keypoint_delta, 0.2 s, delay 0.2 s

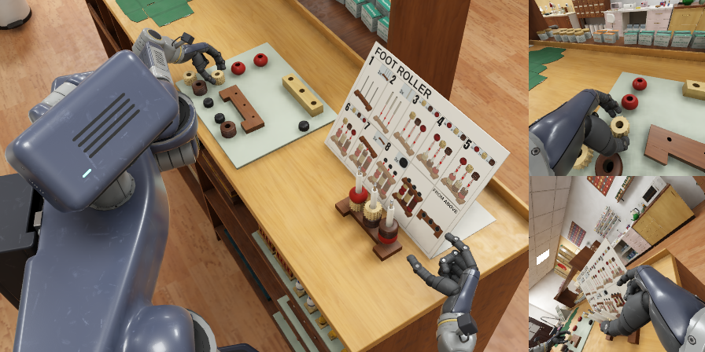R 225 950 557, -49 1 87, 87 0 49, 50, tips 15 3 124, 15 91 125, 6 44 75, -10 40 66, -21 39 60. L -248 1082 1262, 47 86 -17, -34 0 -94, 45, tips 15 -17 124, 23 -77 125, 7 -77 125, -10 -40 66, -21 -39 59. Base. Camera 1972, -8 78 62, 100 10 0

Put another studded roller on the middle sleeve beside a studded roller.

R500500500m500500500r500500500l501500499 L500508499508500523493500481t501481497i500510499m499511497r500500499l501500499 B500500500
